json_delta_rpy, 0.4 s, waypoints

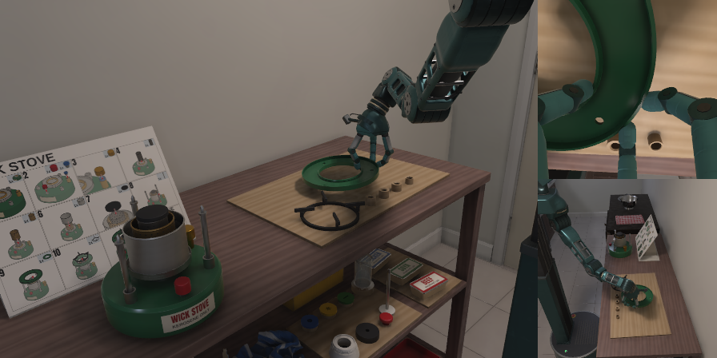R 502 -267 69, -1 -1 -100, -41 -91 2, 44, tips 0 -46 153, 20 12 148, -19 11 148. Base. Camera -282 750 557, 72 -57 -39, -64 -77 -6

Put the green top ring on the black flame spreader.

{"arm": {"position": {"x": 17.9, "y": 77.4, "z": 33.2}, "rotation": {"roll": 0.8, "pitch": -0.1, "yaw": 1.4}, "grip": 0.20, "thumb": {"thumb_x": 0.0, "thumb_y": 41.4, "thumb_z": -16.2}, "index": {"index_x": -20.9, "index_y": -19.9, "index_z": -14.8}, "middle": {"middle_x": 19.0, "middle_y": -18.0, "middle_z": -13.0}}}
